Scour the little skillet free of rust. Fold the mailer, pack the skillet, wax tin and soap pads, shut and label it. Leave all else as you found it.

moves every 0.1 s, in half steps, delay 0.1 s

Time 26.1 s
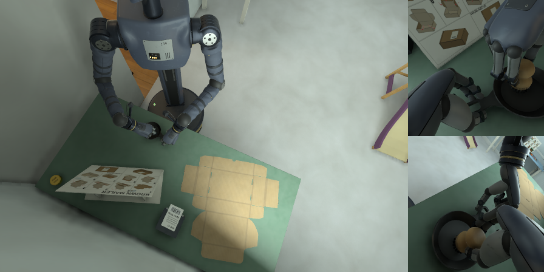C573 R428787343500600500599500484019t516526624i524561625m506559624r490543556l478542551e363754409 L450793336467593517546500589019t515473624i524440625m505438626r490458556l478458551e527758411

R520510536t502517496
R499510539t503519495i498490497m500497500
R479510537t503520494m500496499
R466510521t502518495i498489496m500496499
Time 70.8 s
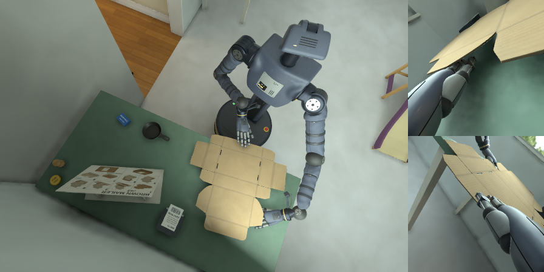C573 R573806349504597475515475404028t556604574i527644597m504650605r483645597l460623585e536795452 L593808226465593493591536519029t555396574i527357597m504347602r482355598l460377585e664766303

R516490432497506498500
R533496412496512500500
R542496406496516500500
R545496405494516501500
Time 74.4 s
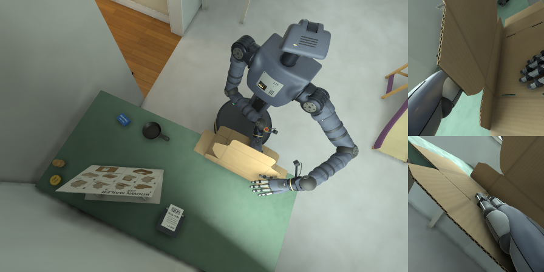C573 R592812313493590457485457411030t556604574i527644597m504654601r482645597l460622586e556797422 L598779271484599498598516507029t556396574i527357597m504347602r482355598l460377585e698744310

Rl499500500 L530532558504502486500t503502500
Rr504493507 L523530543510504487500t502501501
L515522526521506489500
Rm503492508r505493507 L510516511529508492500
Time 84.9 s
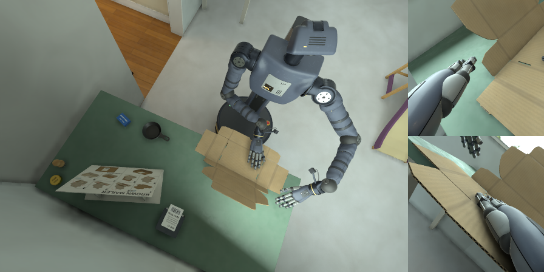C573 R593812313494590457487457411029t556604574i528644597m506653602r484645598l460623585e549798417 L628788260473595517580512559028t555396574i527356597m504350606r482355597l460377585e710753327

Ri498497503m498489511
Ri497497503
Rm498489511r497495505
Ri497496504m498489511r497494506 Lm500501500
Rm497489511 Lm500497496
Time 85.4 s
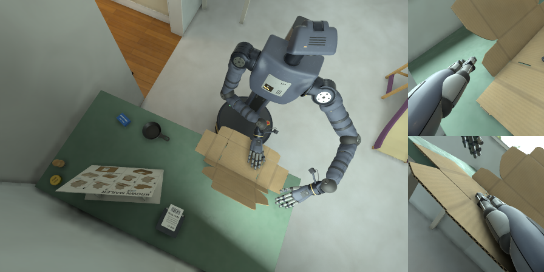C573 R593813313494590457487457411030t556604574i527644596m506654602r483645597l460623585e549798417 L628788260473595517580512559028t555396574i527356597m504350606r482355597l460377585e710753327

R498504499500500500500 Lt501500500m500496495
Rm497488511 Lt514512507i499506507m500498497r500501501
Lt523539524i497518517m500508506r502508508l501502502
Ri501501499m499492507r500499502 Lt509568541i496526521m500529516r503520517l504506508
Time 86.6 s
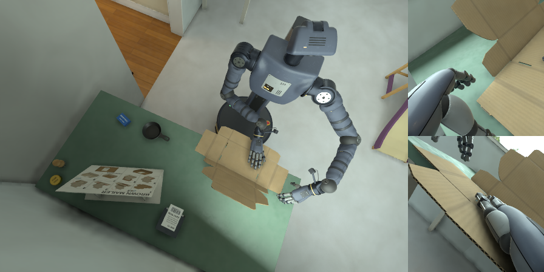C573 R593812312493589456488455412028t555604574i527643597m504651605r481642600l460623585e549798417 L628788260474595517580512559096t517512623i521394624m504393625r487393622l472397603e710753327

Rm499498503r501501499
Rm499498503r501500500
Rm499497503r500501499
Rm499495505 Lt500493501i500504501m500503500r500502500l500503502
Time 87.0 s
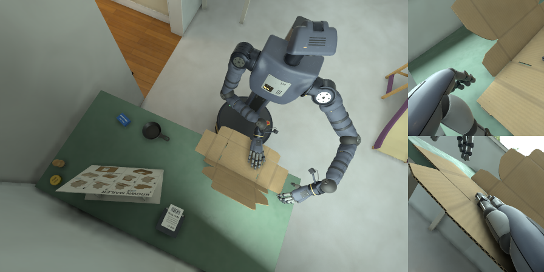C573 R593812313493589456488455411029t555604574i527643597m504653603r483644598l460623585e549798417 L628788260474595517580512559096t515512623i521394624m504393625r487393622l472398603e710753327

Rm499495504 L493498493511494502500t500484501i500516501m500512500r500511500l500510505
Rm499497502 L485492486523488505500t500484501i500517501m500513500r500512500
Rm499498502 L480488483530484509500t500487500i500514500m500513500r500511500l500510504
Rm499497503 L480490483530482509500t500494500i500506500m500513500r500512500l500510502
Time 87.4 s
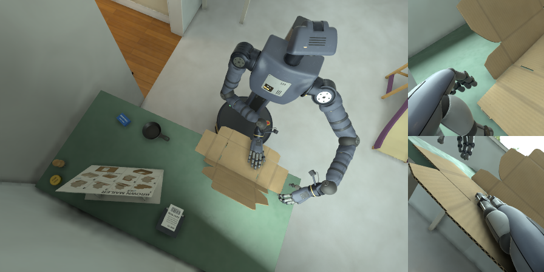C573 R593812313493590456488456411029t555604574i527643597m504652603r483645598l460623585e549798417 L626787259471593523577508563078t515499624i521408625m504403625r487403622l472406607e707754325

L482490484531482507500t500493500i500506500m500511500r500512500l500504501
Rm499497503 L483488482531482507500t500490500i500506500m500501500l500504500
Rm499497503 L481488481531484507500t500497500i500502500m499501500r500501500l500501500
L480490483531484507500t500494500i500503500m499502500r500501500
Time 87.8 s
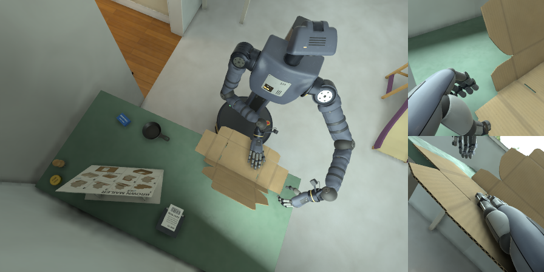C573 R593812313493590456488456411029t555604574i527643597m504653602r483645597l460623585e549798417 L622784256461583539567497574058t515489624i521417625m505415625r487416622l472413609e701755320

Rm499497504 L482490484531482507500t500502500i500500501
L482490484528482508500m500503500
L482490484528482508500i500499500
Rm499498503 L482490484531484507500
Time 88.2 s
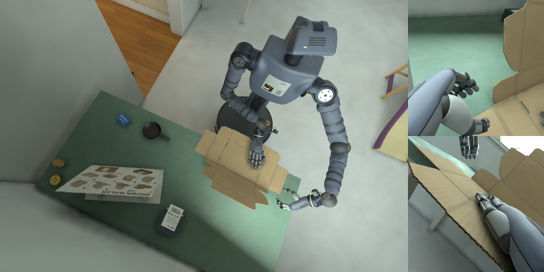C573 R593812313493590456488456411029t555604574i527643597m504653603r483645597l460623585e549798417 L618781253450570551558483580054t515487624i521418626m504417625r487417622l472415609e694755316

L482490484531484507500
Rm499499502 L482492484531482507500
Rm500498502 L481492486530482509500
L481492486530484509500
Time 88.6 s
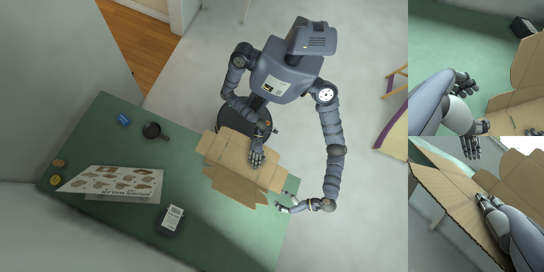C573 R593812313493590456488456411029t555604574i527644597m504653603r483645597l460623585e549798417 L613777249439554559549467581055t515488624i521418625m504418625r487417622l472415609e689755313

Rm500498502 L482490484529484506500
Rm500499501 L481490486529482506500
L481492488528484508500
Rm500499500 L482496491526486507500
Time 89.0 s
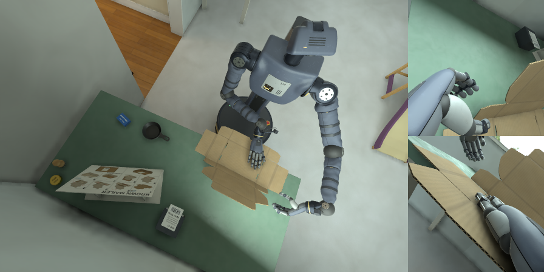C573 R593812313493590456488455411029t555604574i527643597m504652604r483645597l460623585e549798417 L609774246429536560541452578056t515489624i521418625m504418625r487417622l472415609e684755310

Rm500499500 L480500497517490503500
Rm500499499 L477506507506496501500
Rm500499499 L475512513
Rm500500498 L476514511
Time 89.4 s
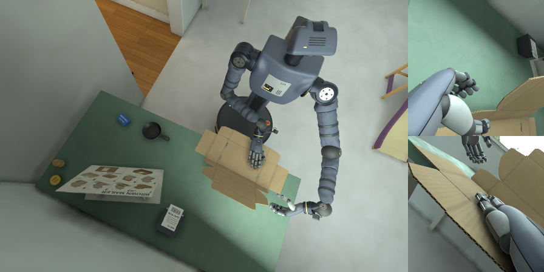C573 R593812313493590456487455411029t555604574i527643597m504652603r483645597l460623585e549798417 L604773246423526559538444574056t515489624i521418625m504418625r487417622l472415609e681756310

Rm499501496 L476514511
Rm499502495 L476512511
Rm499502495 L483510508
Rm500502495
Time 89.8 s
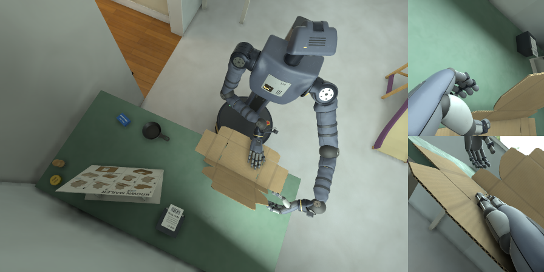C573 R593812313493590456487456411030t555604574i527644596m504654601r483645597l460623585e549798417 L599775249423526559538444574056t515489624i521418625m504418625r487417622l472415609e680758311

Rm501498503r499499501
Rm501498504
Rm500497505
Ri500499502m500499502
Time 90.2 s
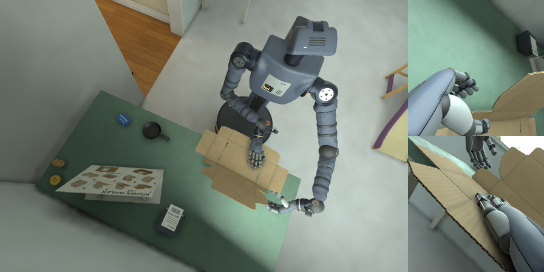C573 R593813313493590457487456411030t555604574i527644596m504654600r483645597l460623585e549798417 L598776249423526559538444574056t515489624i521418625m504418625r487417622l472415609e680759311

hold
Ri500498502m500499502 L500500500
Ri500497503
hold
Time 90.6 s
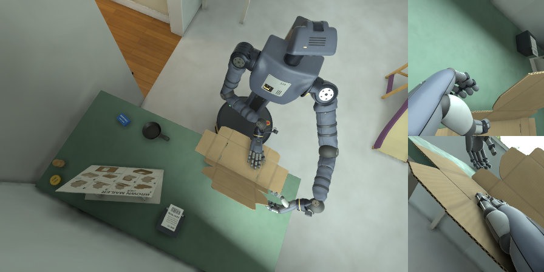C573 R593812313493590457487456411030t555604574i527644597m504654601r482645597l460623585e549798417 L598776249423526559538444574056t515489624i521418625m504418625r487417622l472415609e680759311

Ri500499501 L500502500
Rr500499501
R500504500 L492504505t500495500i500505500m500505500r500505500l500504500
Rm500499502 L472506515
L455508524t500495500i500505500m500505500r500505500l500504500
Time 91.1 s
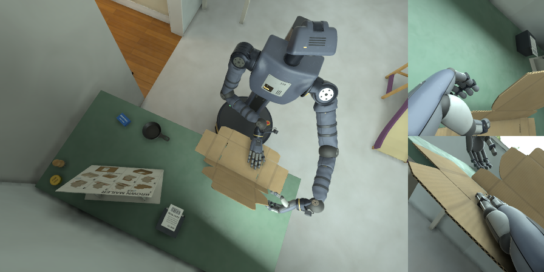C573 R593812313493590457487456411030t555604574i527644596m504654601r482645597l460623585e549798417 L597776250423526559538444574051t515487624i521420625m504420625r487419622l472417610e680759311

Ri500498502 L451508526t500496500i500505500m500505500r500505500l500504500e493506500
L452506524t500496500i500505500m500505500r500505500l500504500
Ri499498502r500499502 L456506522i500505500m500505500r500505500l500504500
L456506522t500496500i500505500m500505500r500505500l500504500
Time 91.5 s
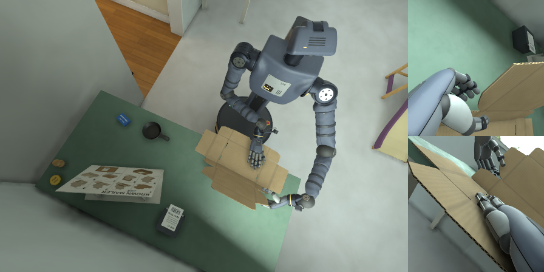C573 R593812313493590457487456411030t555604574i527643597m504654602r482645597l460623585e549798417 L586777255423526559538444574040t515481624i521426625m504426625r487426622l472422609e678761312

Rm500499501 L456506522t500496500i500505500m500505500r500505500l500504500
Rr500496503 L465504518t500496500i500505500m500505500r500505500l500504500
Rm500499500r500495504 L482504510t500496500i500505500m500505500r500505500l500504500
Rm500499501r500497502 Lt500496500i500505500m500505500r500506500l500505500
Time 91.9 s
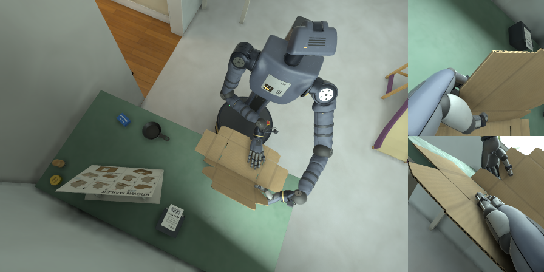C573 R593812313493590456487456411029t555604574i526643597m504653603r482644599l460623585e549798417 L578777259423526559538444574029t515477624i521432625m504432625r487432622l472427609e675763312

Ri500499502m500500499r499500499 L500502500t500496500i500505500m500505500r500506500l500505500
Rr500499500 Lt500496500i500505500m500505500r500506500l500505500
Ri500499501m500500498r500499501 Lt500495500i500505500m500505500r500506500l500506500
Ri500499500m500500498r500500501 Lt500495500i500505500m500505500r500506500l500506500
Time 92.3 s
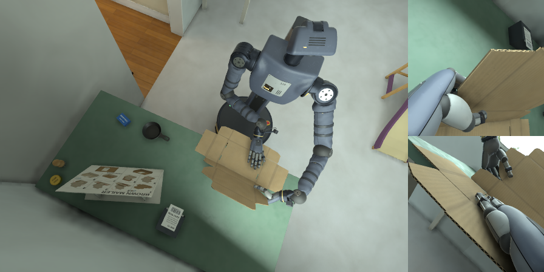C573 R593812313493590456487456411029t555604574i526643598m504653603r482643598l460623585e549798417 L578777260423526559538444574019t515473624i521438625m504439625r487439622l472433609e674763312

Rm500500498 Lt500495500i500505500m500505500r500506500l500506500
Rm500501496r500499502 L502502504496500502500t500495500i500505500m500505500r500506500l501506500
Ri500499502m500502495r500501500 L507498511485500509500t500495500i500505500m500505500r500506500l501506500
Ri500498503m500502495 L511492521475500513500t500495500i500506500m500505500r500501499l500506500
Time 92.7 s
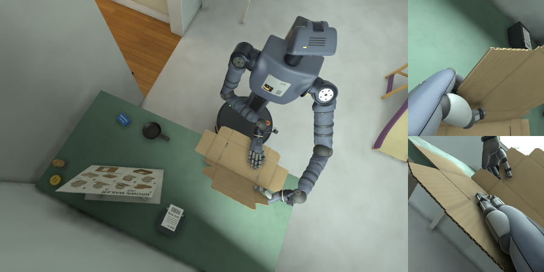C573 R593812313493590456487456411029t555604574i527643597m504654602r482644598l460623585e549798417 L578777260423526558539446575007t515467624i521444626m504445625r487446622l472441610e675763313

Ri500498502m500501498r500500499 L513490525473500514500t500495500m500504500l500505500
Ri500499502m500498503 L513492525472500515500t500495500
L511494524472500515500t501489496i500506497m500503498r501501500l500506500
Rm500497504 L513496525472500515500t502475489i499514494m501507496r501502499
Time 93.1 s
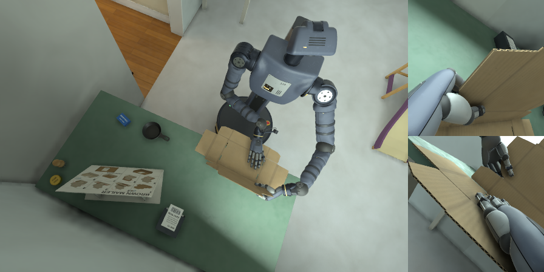C573 R593812313493590457487456411030t555604574i527644597m504654600r482645598l460623585e549798417 L581775265420530552543468584000t515463625i521448626m504448626r487446621l472447610e682768319

Ri500497503m500499502 L512498526472500515500t504464480i498521489m501511493r501504498l501503499
Ri500496504r500501498 L512500526474500515500r500504498l502504498
Rm500499502 L513500525475500513500t504465481i498522489m501512494r500503499
Ri501500499r500501497 L511506521479500511500r500502499l501502499
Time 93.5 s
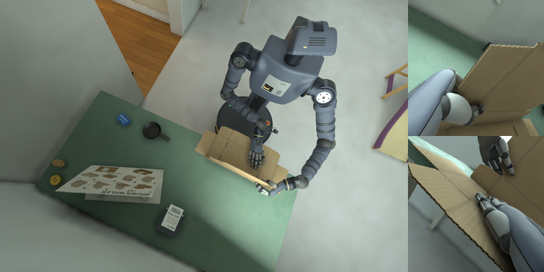C573 R593812313493590456487456411029t555604574i527643598m504653602r482644599l460623585e549798417 L584774270417531545545491589000t516460624i521449625m503448625r488448620l472450609e688773326

Ri500500499m500500501r500501497 L504516512l502502499
R498494499m500501500r500501496 L500522504499502502500i498523489r500502499
R496460500r500502496 L499522502
R484432499501496498500i500501500r500503495
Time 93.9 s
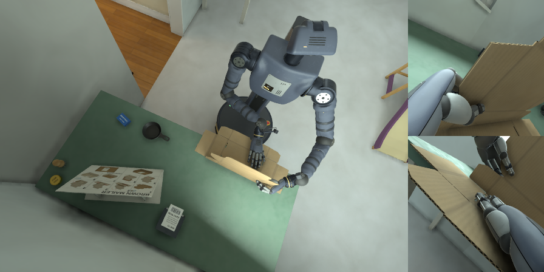C573 R593810313493590457487456411029t555604574i527642597m504654602r483644598l460623585e549798417 L585774272415530543545501589000t517460624i521449626m503449625r488448620l473450609e689776331

R459434505501488498500r500501500
R432446512502480501500r500499502e413484495 Li498523488l500501500
R413456514502476501500e386474502 L497520501502500497500
R406458515501474498500e374462509
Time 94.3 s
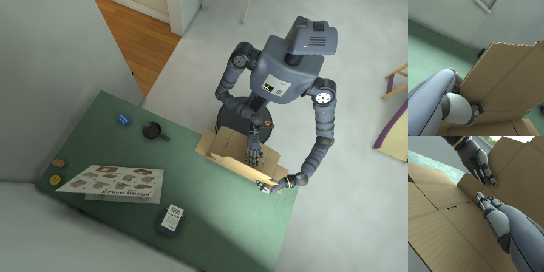C573 R583796315498590457497457410029t555604574i527644597m504653602r483646597l460623585e539796415 L585774272415530543546501589000t517461624i521449626m503449625r487448620l473450609e689776331

R403458515501474498500e372450517
R403458515500474500500e371434521
R405460516500474500500
R405462516501474498500
